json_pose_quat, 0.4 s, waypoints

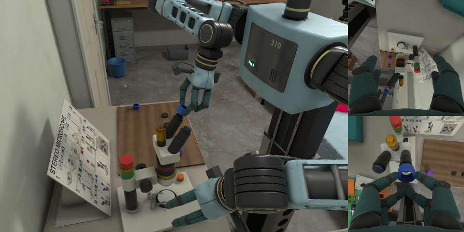R 345 -11 378, 26 -1 -97, -8 -100 -2, 27, tips 19 -20 130, 19 23 132, -19 4 126, -19 -5 126. L 444 274 347, 6 -54 -84, 99 12 0, 112, tips 19 66 131, 19 -66 131, -19 -66 131, -19 66 131. Base. Camera 623 567 811, -29 -75 -59, -93 36 1
{"right": {"position": [0.345, -0.011, 0.378], "rotation": [0.002, -0.990, 0.042, -0.132], "gripper": 0.027, "thumb": [0.019, -0.020, 0.130], "index": [0.019, 0.023, 0.132], "middle": [-0.019, 0.004, 0.126], "ring": [-0.019, -0.005, 0.126]}, "left": {"position": [0.444, 0.274, 0.347], "rotation": [0.212, 0.637, 0.716, -0.191], "gripper": 0.112, "thumb": [0.019, 0.066, 0.131], "index": [0.019, -0.066, 0.131], "middle": [-0.019, -0.066, 0.131], "ring": [-0.019, 0.066, 0.131]}, "base": [0.000, 0.000, 0.000]}

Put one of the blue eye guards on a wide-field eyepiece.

{"right": {"position": [0.350, -0.010, 0.367], "rotation": [-0.012, -0.990, 0.047, -0.132], "gripper": 0.013, "thumb": [0.018, 0.013, 0.113], "index": [0.018, -0.026, 0.096], "middle": [-0.019, -0.025, 0.102], "ring": [-0.019, 0.025, 0.103]}, "left": {"position": [0.443, 0.275, 0.347]}}
